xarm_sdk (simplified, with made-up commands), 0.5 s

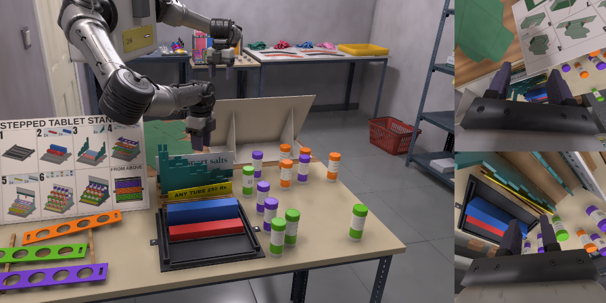R 365 -148 199, 0 0 -100, 21 98 0, 33. L 328 187 349, 0 0 -100, 99 -13 0, 60. Base. Camera 752 -1194 695, -25 87 -42, 96 28 2
right.set_servo_cartesian([365.3, -147.6, 199.4, -179.9, 0.2, 167.6])
right.set_gripper_position(294)
left.set_servo_cartesian([327.8, 187.1, 348.6, 179.8, -0.1, 82.8])
left.set_gripper_position(540)
base.move(0.0, 0.0, 0.0)

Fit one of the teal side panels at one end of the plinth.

right.set_servo_cartesian([319.8, -160.1, 156.4, -179.9, 0.3, 204.3])
left.set_servo_cartesian([327.7, 187.3, 348.6, 179.9, -0.1, 82.8])
base.move(0.0, -0.1, 0.0)
